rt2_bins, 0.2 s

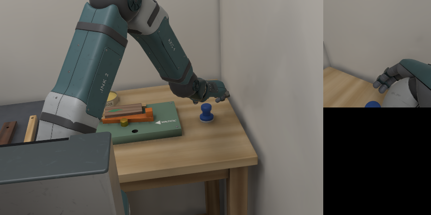R 585 -345 79, 66 14 -74, 20 -98 0, 53, tips 15 13 124, 21 81 126, 4 81 125. Base. Camera -573 -188 700, 88 -1 -48, -6 -99 -9

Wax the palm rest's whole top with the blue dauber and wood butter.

0 128 128 127 128 128 129 119 128 130 128 128 127 128 128 126 128 128 128 128
